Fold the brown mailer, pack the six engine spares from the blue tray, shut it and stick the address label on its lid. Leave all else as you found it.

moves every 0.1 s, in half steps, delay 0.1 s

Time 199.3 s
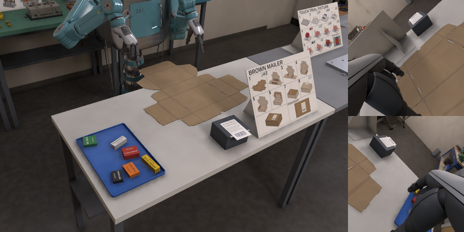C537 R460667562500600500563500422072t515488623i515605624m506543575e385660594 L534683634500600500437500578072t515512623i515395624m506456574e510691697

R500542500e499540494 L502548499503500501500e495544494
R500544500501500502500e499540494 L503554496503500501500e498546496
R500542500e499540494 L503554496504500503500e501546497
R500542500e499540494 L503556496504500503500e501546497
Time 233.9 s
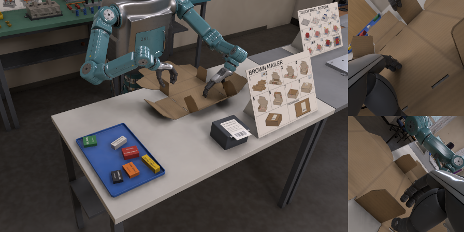C537 R501708589522598499578483560033t515523624i521571625m504571625e413698585 L564727603500600504578498562096t514520618i522379615m506375611e563688678

hold
hold
R492512511t500504500i500496500m500495500
R483522524
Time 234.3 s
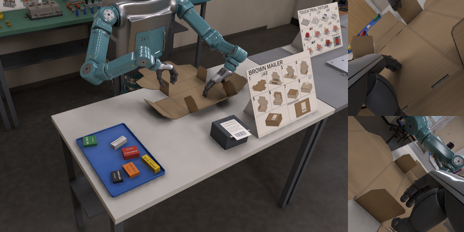C537 R501709590522598499578483560032t515523624i521570625m504570625e412698585 L564727603500600504578498562096t514520618i522379615m506375611e563688678

R477526531t500504500i500496500
R480524527i500499500m500499500
R487516515t501508498i500495499m500498499
Rt500499500i501500500m500499500
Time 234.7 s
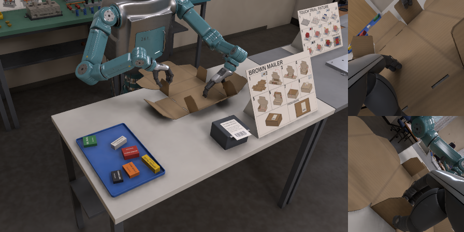C537 R496713596522598499578483560024t515527624i521567625m504566625e406700588 L564727603500600504578498562096t514520618i522379615m506375611e563688678

Rt500505499i500496499m500497499
Rt500498501i500500501m500499500
Rt500502501i500497501m500496501
Rt500501501i500497501
Rt500503500i500494500m500495500
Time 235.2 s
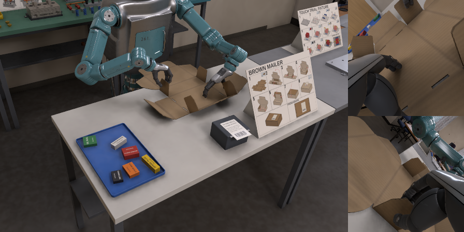C537 R496714596522598499578483560018t515530624i521563626m504563626e405701588 L564727603500600504578498562096t514520618i522379615m506375611e563688678

Rt500504500i500494499m500494499
Rt500504500i500494500m500494500
Rt500504500i500495500m500495500
Rt500504500i500495500m500495500
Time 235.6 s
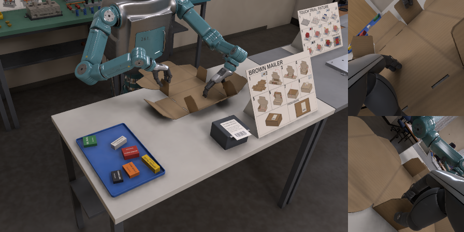C537 R496714596522598499578483560007t516535624i521556626m504556625e406701588 L564727603500600504578498562096t514520618i522379615m506375611e563688678

Rt500504500i500495500m500495500
Rt500504500
Rt500504499i500497499m500499499
Rt501511496i499493496m500497497
